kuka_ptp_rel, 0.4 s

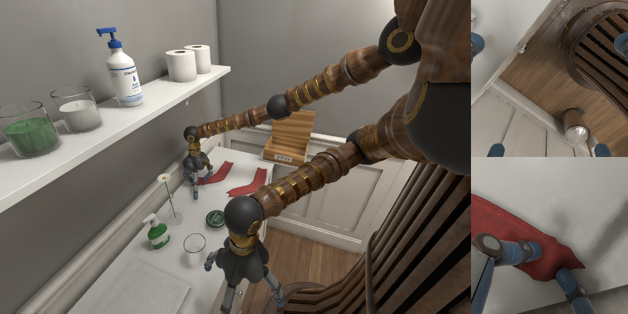R joints 26 50 -77 48 51 -73 -4, 781 -236 -1, 0 0 -100, 89 47 0, 32, tips 0 -27 177, 144 0 159, 0 25 177, -144 0 160. L joints -92 59 134 139 -38 -90 30, 329 217 144, 0 0 -100, 0 -100 0, 195, tips 0 110 179, 110 0 179, 0 -110 179, -110 0 179. Torso joints 603. Base. Camera 212 499 789, 35 -74 -58, -91 -42 -1

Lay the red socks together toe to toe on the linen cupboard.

R: PTP_REL {A1 0.75, A2 -0.21, A3 -0.32, A4 1.38, A5 -0.58, A6 -0.18, A7 0.62}
R: GRIP(10.6)
R: SET_thumb({thumb_x 0.0, thumb_y 7.1, thumb_z -2.7})
R: SET_index({index_x -8.8, index_y 0.0, index_z 6.2})
R: SET_middle({middle_x 0.0, middle_y -9.3, middle_z -4.1})
R: SET_ring({ring_x 8.8, ring_y 0.0, ring_z 7.0})
L: PTP_REL {A1 -0.05, A2 0.02, A3 0.11, A4 0.09, A5 0.11, A6 0.00, A7 -0.06}
